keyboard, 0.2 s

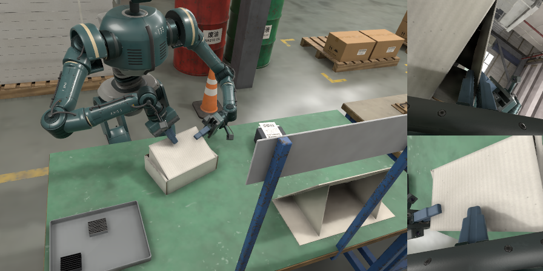R -47 756 847, 44 90 2, -73 37 -57, 0. L 40 783 901, -67 9 -74, 21 -93 -31, 7. Base. Camera 1679, 6 65 76, 100 -9 0

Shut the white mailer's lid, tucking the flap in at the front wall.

L> x6
